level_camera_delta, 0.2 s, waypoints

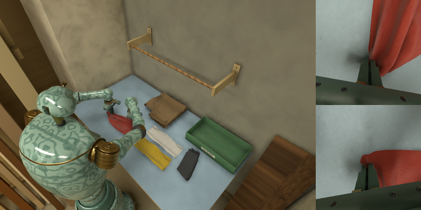R -214 1145 979, 0 100 0, -46 0 -89, 2. L -410 1143 1074, -1 100 0, -45 0 -89, 3. Base. Camera 1158, -2 70 71, 100 2 0

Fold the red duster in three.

R501503500500501499502 L499503501501500500497 B500500500
